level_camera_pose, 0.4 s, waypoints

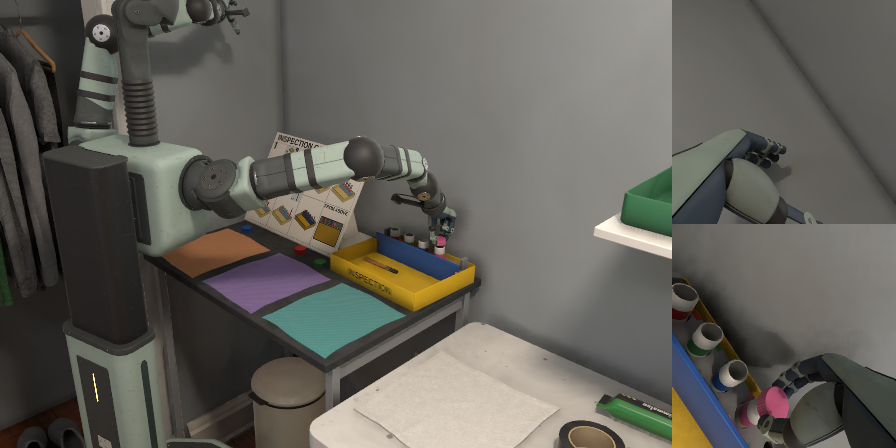R 270 657 1506, 3 100 0, 66 -2 75, 26, tips 13 20 104, 20 59 105, 5 60 105, -8 36 47. L -282 127 1845, 26 58 77, 19 75 -63, 80, tips 12 7 104, 18 -85 106, 3 -86 105, -11 -86 102. Base. Camera 757, 0 38 93, 100 0 0
R568664626503600500566498575026t500500500i500500500m500500500r500500500 L429532711526558577519575437080t500500500i500500500m500500500r500500500 B500500500

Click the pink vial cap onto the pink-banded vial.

R568665626503600500566498575011t503527490i498485496m500487495r500499500 Li500500499
